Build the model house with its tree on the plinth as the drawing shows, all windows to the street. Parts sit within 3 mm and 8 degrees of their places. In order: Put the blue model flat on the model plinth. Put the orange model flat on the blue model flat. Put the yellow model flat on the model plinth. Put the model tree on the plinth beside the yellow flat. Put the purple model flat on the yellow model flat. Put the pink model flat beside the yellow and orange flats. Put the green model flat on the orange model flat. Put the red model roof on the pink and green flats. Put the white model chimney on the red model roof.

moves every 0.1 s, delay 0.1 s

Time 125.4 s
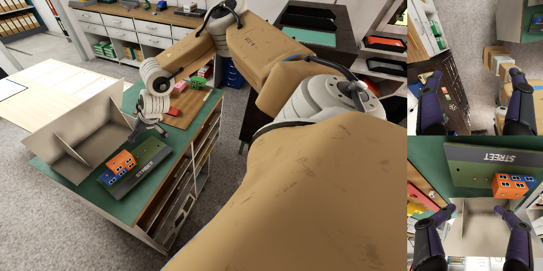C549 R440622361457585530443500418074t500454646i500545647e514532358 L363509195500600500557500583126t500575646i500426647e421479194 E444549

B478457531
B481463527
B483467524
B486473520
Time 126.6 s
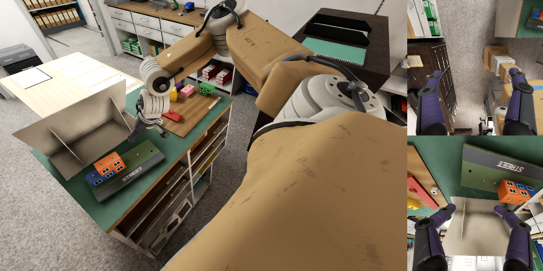C549 R441622362457585530443500418074t500454646i500545647e516532360 L363509195500600501556499583126t500575646i500426647e422479195 E444549

B509451531
B510444536
B511438539
B511434542
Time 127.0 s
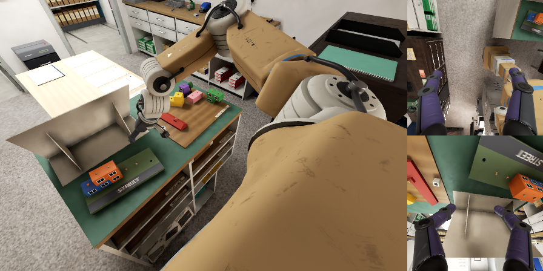C549 R441622361457585530443500418074t500454646i500545647e515532359 L363509195500600500556500583126t500575646i500426647e421479194 E444549

B511436541
B511436540
B510440537
B510443536
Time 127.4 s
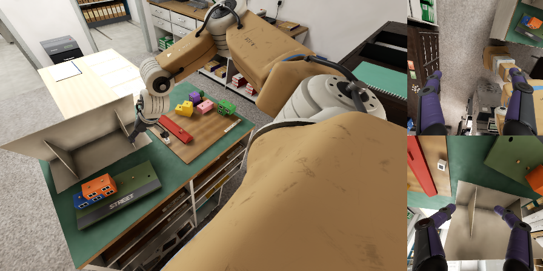C549 R440622361457585529443500418074t500454646i500545647e514532358 L363509194500600500556500583126t500575646i500426647e421479194 E444549

B508453530
B506461524
B504471518
B503483511
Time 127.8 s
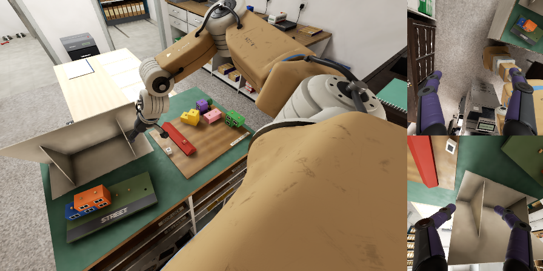C549 R440622360457585529443499418074t500454646i500545647e514532357 L363509194500600500557500582126t500575646i500426647e420478192 E444549

hold
hold
hold
hold
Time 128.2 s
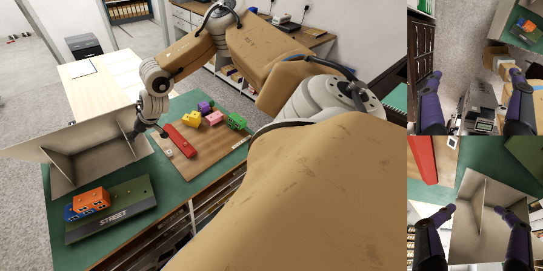C549 R441622361457585530443500418074t500454646i500545647e515532358 L363509194500600500556500583126t500575646i500426647e421479194 E444549

hold
R509501509500499500500 L502499500
R517503519500498500500
R525504527500498500500
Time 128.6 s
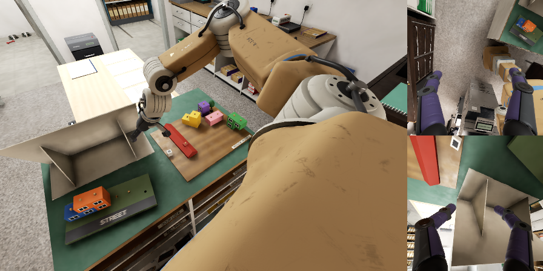C549 R444623365456585529444500417074t500454646i500545647e519533359 L363509194500600500557500583126t500575646i500426647e421479193 E444549

R530504533500497500500e539510508
R532503536500496500500e540510506
R533502538500496500500
R532502537500496500500
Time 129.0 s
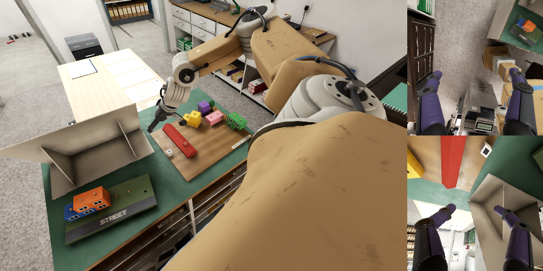C549 R457625380455585527449500414074t500454646i500545647e536536362 L363509194500600500557500583126t500575646i500426647e421479193 E444549

R531502535500496499500
R531502536500496499500
R531503536500497500500
R532505536500497500500
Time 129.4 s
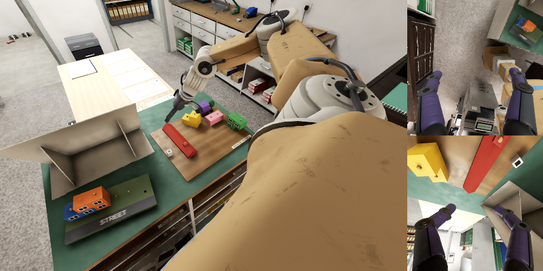C549 R470627396454586523454500411074t500454646i500545647e547538361 L363509194500600500557500583126t500575646i500426647e421479193 E444549

R532508535500496499500
R530512533500496499500
R526515530500496500500
R520517523501497500500
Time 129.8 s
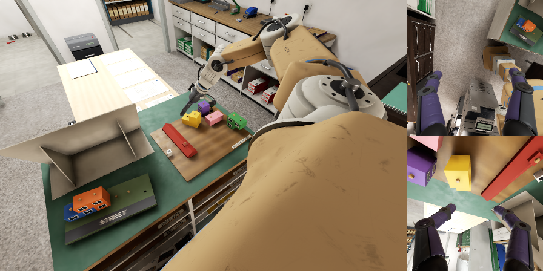C549 R483633411454586520459499409074t500454646i500545647e547542361 L363509194500600500557500583126t500575646i500426647e420479193 E444549

R514516515
R507509506
R503502501500500500500
R501499499
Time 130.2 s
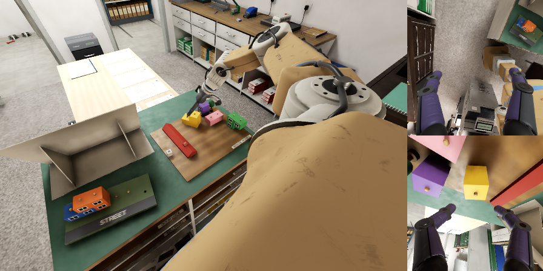C549 R487638416453586519461499408074t500454646i500545647e545545361 L363509194500600500557500583126t500575646i500426647e420479193 E444549

hold
hold
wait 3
R500497498
hold
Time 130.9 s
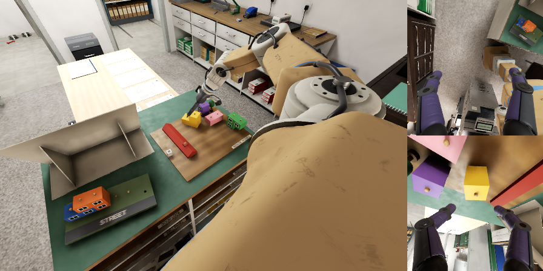C549 R487638416454586519461499408074t500454646i500545647e545545361 L363509194500600500557500582126t500575646i500426647e420479193 E444549

hold
R500498498
hold
R500499498t500505500i500495500
R501505497501500499500
R501512497t500505500i500495500
R501516497t500501500i500498500
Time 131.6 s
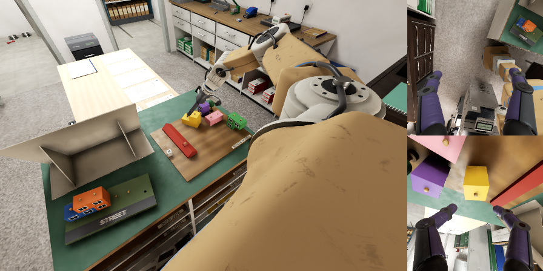C549 R486640416454587520461500408066t500459646i500541647e544547361 L363509194500600500557500583126t500575646i500426647e420479193 E444549

R501516498t500506499i500492499
R500517498t500501500i500499500
R500516498t500507500i500490499
R500510498t500499500i500501500
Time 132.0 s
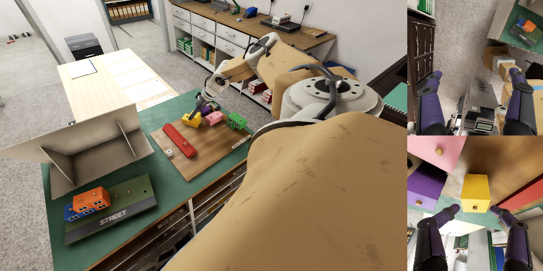C549 R486648415454587519461500408058t500462646i500537646e540553360 L363509194500600500557500583126t500575646i500426647e421479193 E444549

Rt500499500
hold
hold
hold
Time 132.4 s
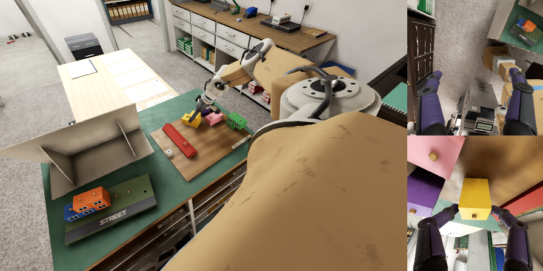C549 R486650415454587520461500408058t500462646i500537646e540554360 L363509194500600500557500583126t500575646i500426647e421479193 E444549

Rt500505500i500495500
hold
Rt500505500
Rt500505500i500495500
Rt500505500
Rt500499500i500495500
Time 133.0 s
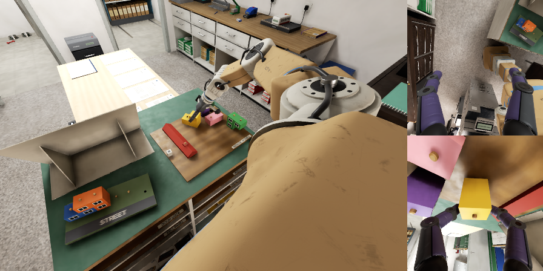C549 R486650415454587520461500408045t500469646i500531646e540554360 L363509194500600500557500582126t500575646i500426647e421479193 E444549

Rt500503499i500495499
Rt500510498i500486497
Rt500517496i500478494
Rt500517496i500477493
R501496498t500518495i500475492
R501487498
R500475498
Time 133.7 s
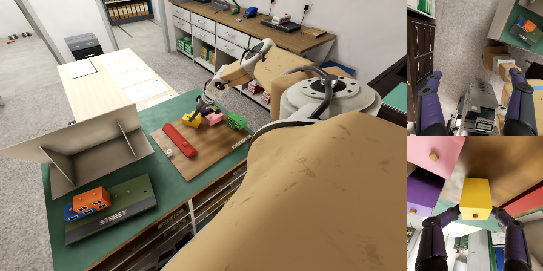C549 R487649415455587520461500408042t500471646i500529646e541552360 L363509194500600500557500583126t500575646i500426647e421479193 E444549

R500463498
R500457498
R500460498
R500468498
